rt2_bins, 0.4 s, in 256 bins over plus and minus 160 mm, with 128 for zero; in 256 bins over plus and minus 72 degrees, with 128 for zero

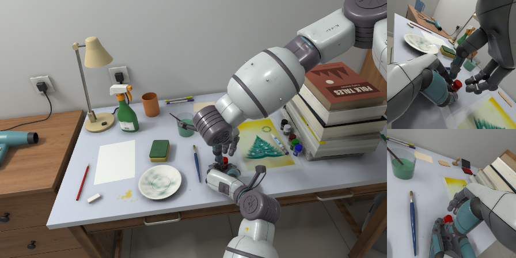R 686 -343 64, 2 2 -100, 10 -99 -1, 34, tips 21 31 153, 34 85 155, 9 85 155. L 685 -334 15, 44 -79 -43, -87 -49 1, 12, tips 22 -34 153, 24 -76 155, 9 -56 78. Camera 327 188 713, 53 -57 -63, -77 -63 -8

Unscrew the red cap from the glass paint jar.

0 128 129 128 129 129 48 181 128 128 128 128 128 128 128 128 128 128 128 128 128 128 128 255 128 128 128 128 128 128 128 128 128
